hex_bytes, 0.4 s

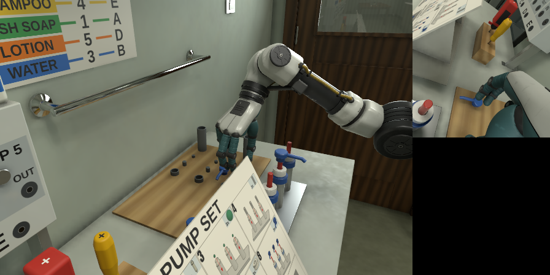R 70 338 585, 1 100 -1, -71 0 -70, 53, tips 15 13 124, 24 81 126, 6 81 125, -10 40 66, -21 39 60. Base. Camera 515, -1 43 90, 100 3 0

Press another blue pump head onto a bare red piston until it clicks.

674B4DAE67F980093F716800800800800800800800800800800800800800800800800800800
